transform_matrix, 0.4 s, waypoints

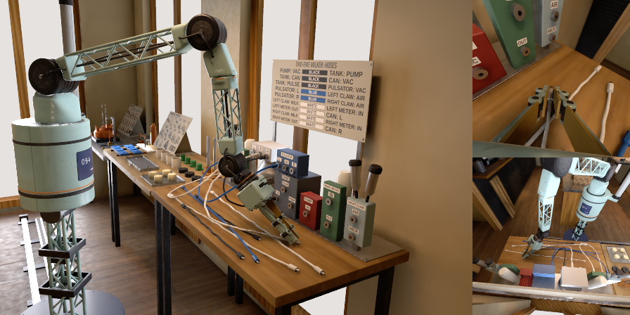R 986 -148 29, 68 -20 -71, -28 -96 0, 14. Base. Camera 947 -1480 639, -12 96 -24, 99 13 2
matrix: 0.679 -0.277 0.680 0.986 -0.196 -0.961 -0.196 -0.148 0.708 0.000 -0.707 0.029; gripper: 0.014
base: 0.000 0.000 0.000

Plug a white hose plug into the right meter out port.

matrix: 0.684 -0.252 0.685 0.982 -0.178 -0.968 -0.178 -0.146 0.707 0.000 -0.707 0.053; gripper: 0.000
